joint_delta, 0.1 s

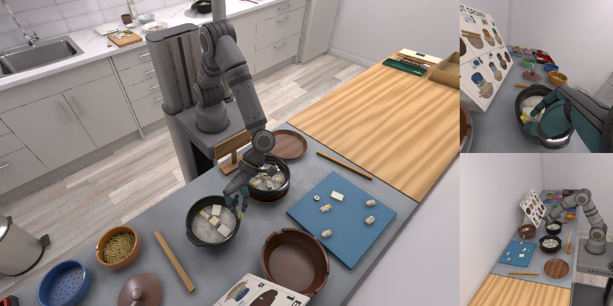R joints 10 21 2 116 113 -48 -16, 471 -194 112, 46 -19 -87, -39 -92 0, 5, tips 13 25 104, 13 50 105, 5 37 59. Torso joints 568. Base. Camera 748 -408 727, -56 40 -72, 62 79 -5

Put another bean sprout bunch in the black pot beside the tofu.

R525550484425560443501495t500504499i501496499m500500500 B500500500
